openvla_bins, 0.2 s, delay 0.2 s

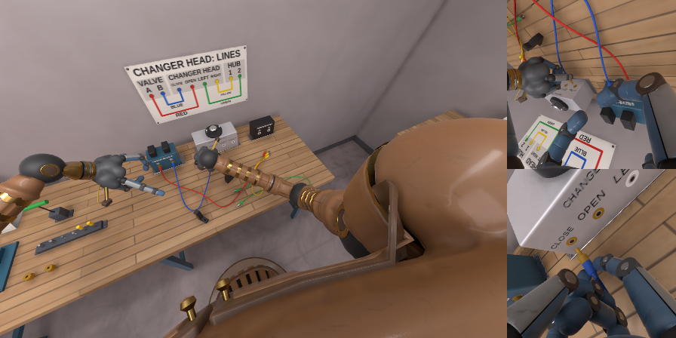R -266 -57 968, -29 -6 96, 31 94 15, 0, tips 0 27 137, 16 1 182, 0 -22 94, -13 0 180. L -460 19 719, 39 7 92, -51 85 15, 26, tips 0 23 163, 146 0 158, 0 -22 163, -146 0 157. Base. Camera 808, 0 -58 -81

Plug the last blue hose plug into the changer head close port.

125 124 130 118 130 123 0 128 128 128 128 128 128 128 128 128 128 128 128 128 128 128 128 128 128 34 128 128 128 128 128 128 128 128 128 128 128 128 128 128 128
